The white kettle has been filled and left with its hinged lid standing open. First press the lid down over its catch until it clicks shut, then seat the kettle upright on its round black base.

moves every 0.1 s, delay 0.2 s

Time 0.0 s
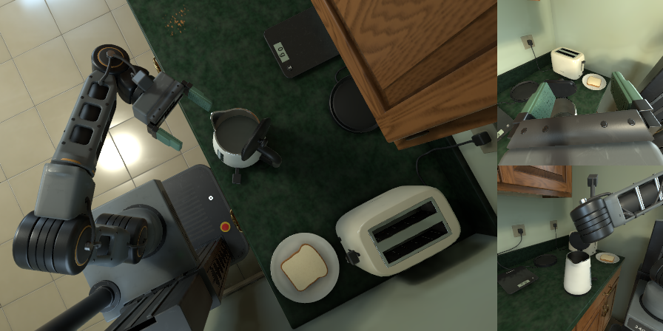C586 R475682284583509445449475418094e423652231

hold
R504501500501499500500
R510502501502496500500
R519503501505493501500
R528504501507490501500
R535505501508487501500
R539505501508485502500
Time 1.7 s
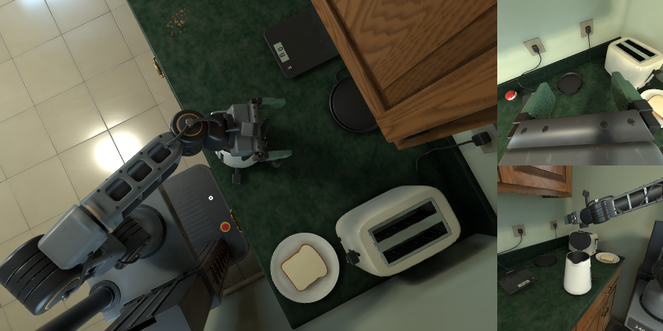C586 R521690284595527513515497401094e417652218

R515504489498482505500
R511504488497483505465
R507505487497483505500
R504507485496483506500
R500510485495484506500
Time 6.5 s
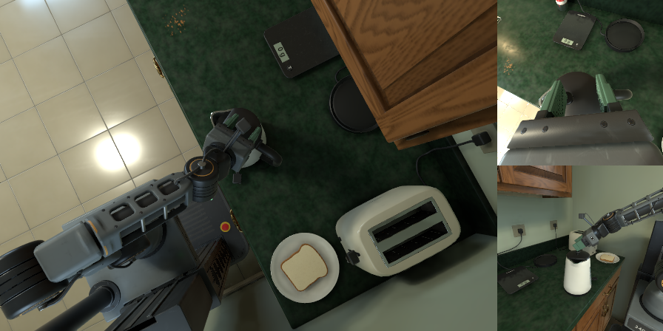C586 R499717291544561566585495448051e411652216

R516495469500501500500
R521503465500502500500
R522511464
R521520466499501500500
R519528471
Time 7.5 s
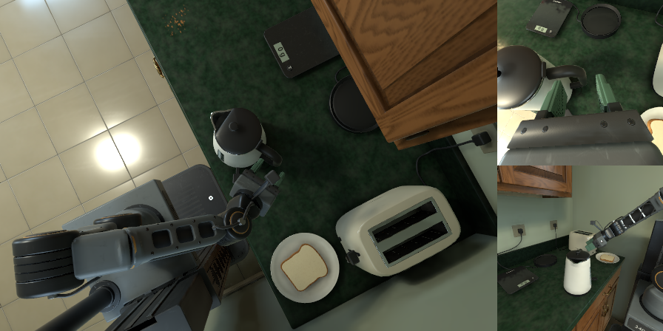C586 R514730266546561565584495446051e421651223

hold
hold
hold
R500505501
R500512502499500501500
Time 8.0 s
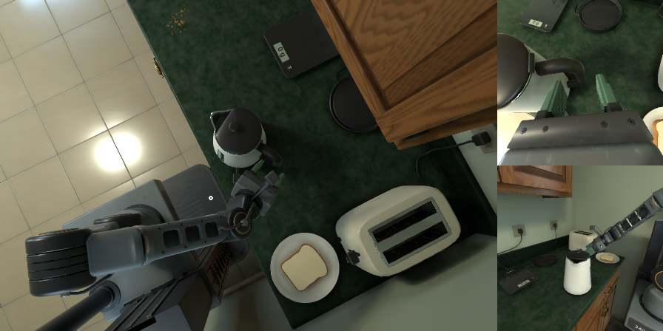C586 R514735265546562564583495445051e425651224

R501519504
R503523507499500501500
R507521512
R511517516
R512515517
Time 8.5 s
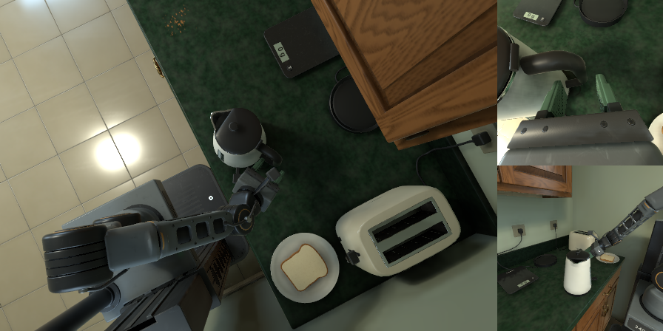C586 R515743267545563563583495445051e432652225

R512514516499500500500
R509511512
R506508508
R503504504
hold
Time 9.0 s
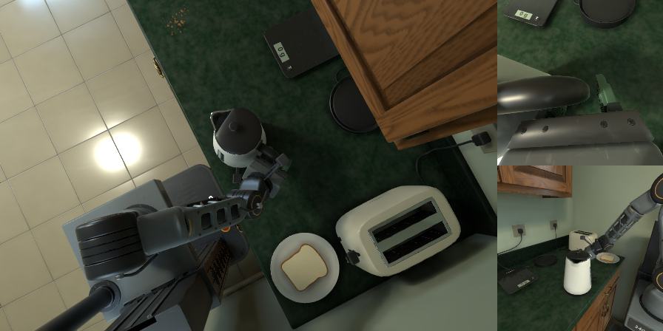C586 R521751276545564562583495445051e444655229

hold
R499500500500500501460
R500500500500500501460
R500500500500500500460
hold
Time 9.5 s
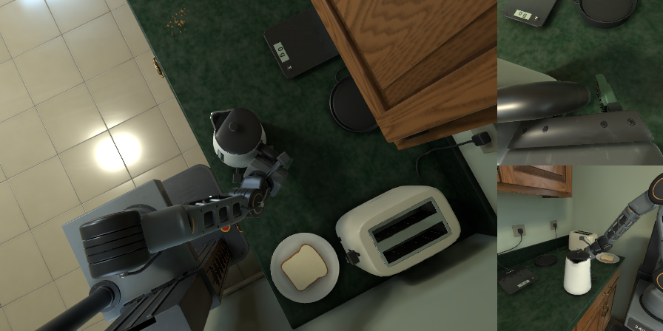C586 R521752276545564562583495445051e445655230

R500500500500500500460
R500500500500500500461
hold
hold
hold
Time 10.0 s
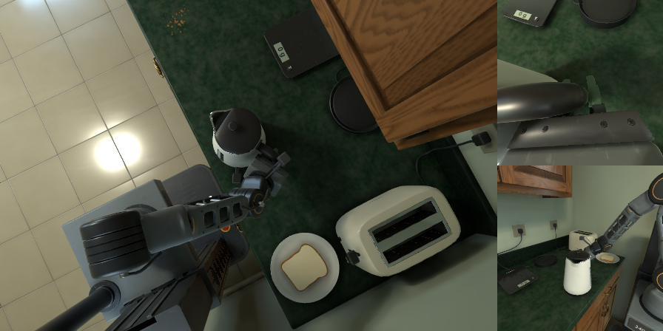C586 R521752276545564562583495445023e445655230

hold
hold
hold
R501493500
R503485500500501499500
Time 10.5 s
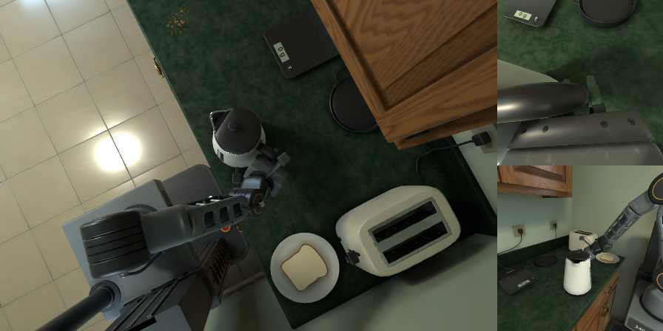C586 R521752276545564562583495445023e445655230

R508474499501504500500
R513469499503507502500
R522471498505512504500
R530481499505516504500
R536490501504518503500
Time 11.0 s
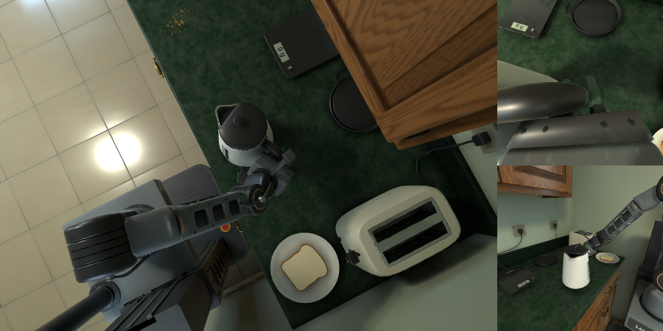C586 R526742276551564557579491439024e440654229

R538496502504519503500
R539498504504519503500
R541498506504518502500
R542498508504518501500
R541498509505518501500
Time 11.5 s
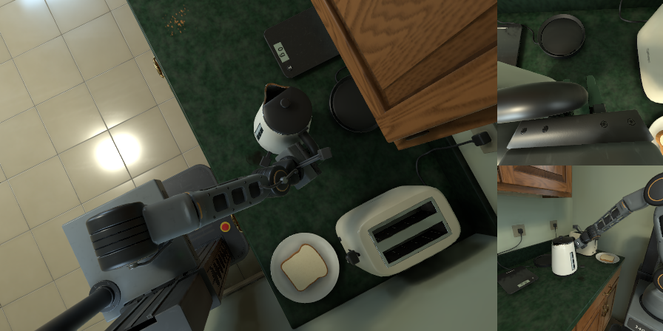C586 R545739277565565539557493418024e448656233

R540497510505518502500e528518517
R541496511505518502500
R543497514505518502500
R543494517505514501500
R536499514505510500500
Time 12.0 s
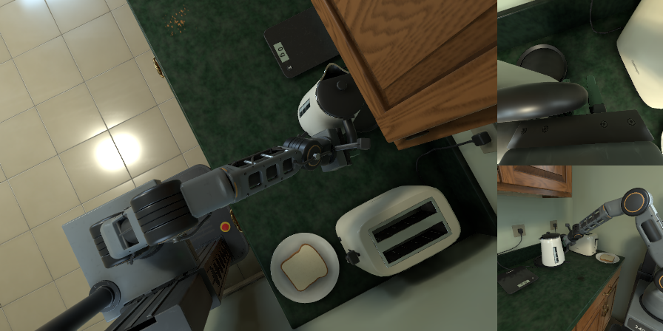C586 R570740282575565512523492403024e463666242

R530500511505507499500
R521502508505504499500
R513501506505502499500
R505498503
hold
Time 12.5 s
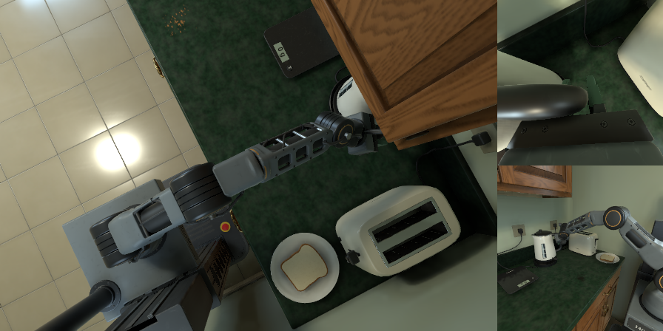C586 R587742288575566501508492401024e477681251

hold
hold
R499496501506500499500
hold
R497497500506500500500
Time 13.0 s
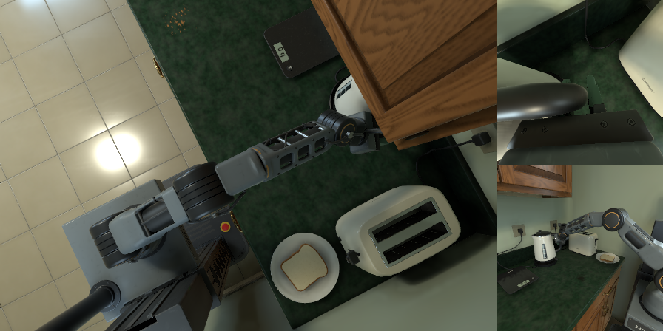C586 R588743289576565501508492401024e478683252

R496499499507500500500
R496501499507500500500
R495501499506500500500
R496502499
R496502499506500501500
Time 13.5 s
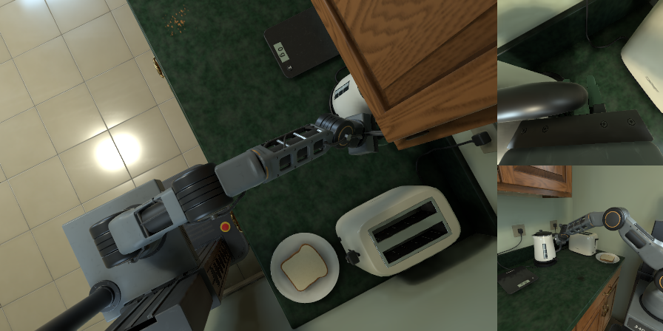C586 R588744288577564503507496400024e478682251

R497503500
R498502500
R498502500505500500500
R498502500
R498502500
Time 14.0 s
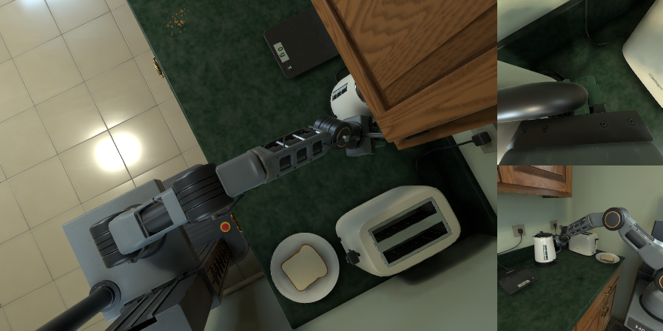C586 R587747288576564504508497400024e478682251

R498502500
R498503500
R498503500
R498504501
R498496501
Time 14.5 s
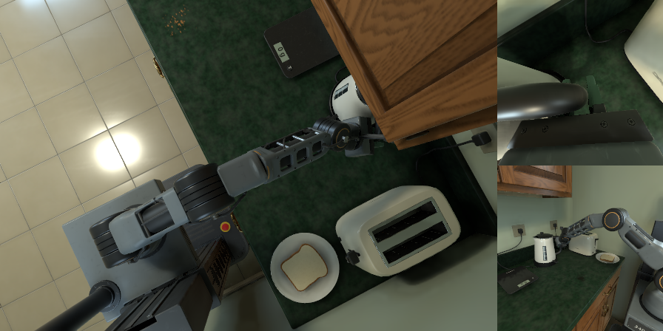C586 R587749288576564504507498400023e478683251

hold
R499496501
hold
hold
hold
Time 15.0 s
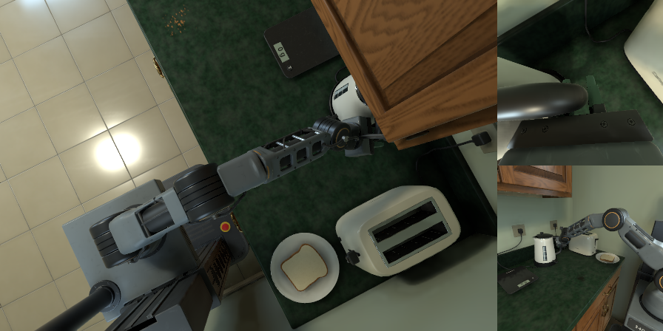C586 R587749288576565504507498400023e478683251

R500496499503500499500
R501496499502500500500
R501497500502500500500
R501500501498500499527
hold
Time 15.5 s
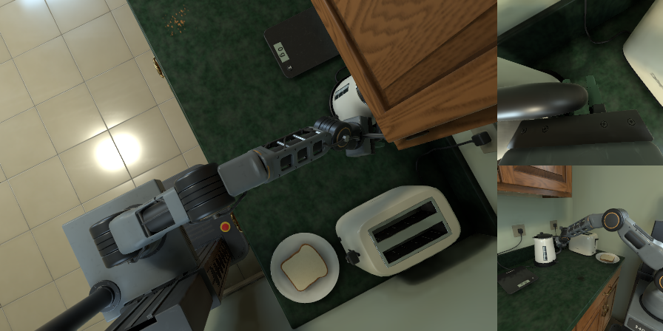C586 R587749288576565503507496400023e479683251

R499502500500499500500
hold
hold
hold
hold
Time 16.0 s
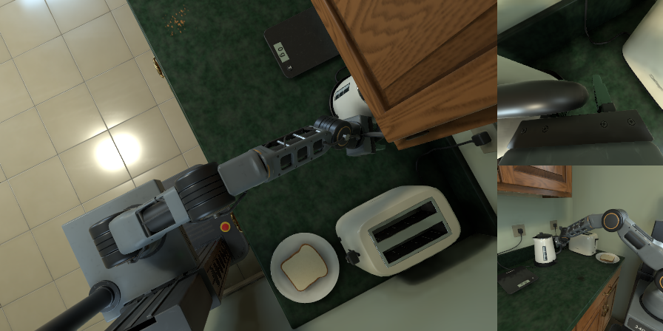C586 R588749288576565502508494400045e479684252

hold
R499499500
R494495500
R487489500
R478481500
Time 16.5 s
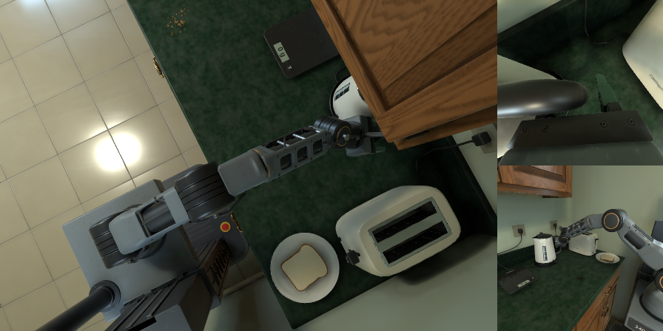C586 R587748288576565502508494400050e479684252

R471475500500500500540
R469471499500500500540
R469469499500501500540
R471469499500501500540
R473470499500500500535
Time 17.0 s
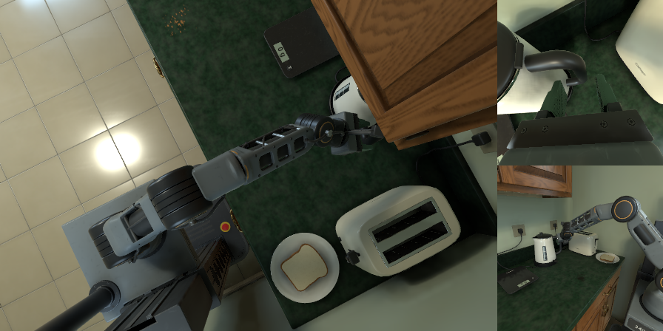C586 R574736288577564503508494400054e469672249

R480477499
R487485500
R494493500
hold
hold
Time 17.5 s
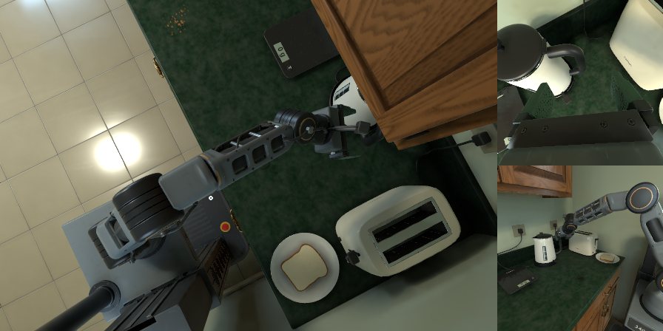C586 R563724288577564502508494400094e457663245

hold
hold
hold
hold
hold
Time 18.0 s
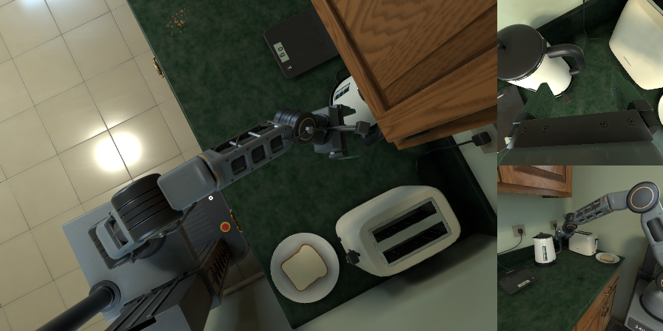C586 R563724287577564502508494400094e456663244

hold
hold
hold
hold
hold
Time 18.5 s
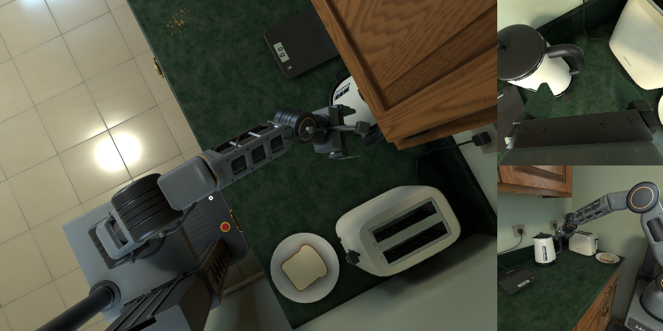C586 R563724287577564502508494400094e456663244

done
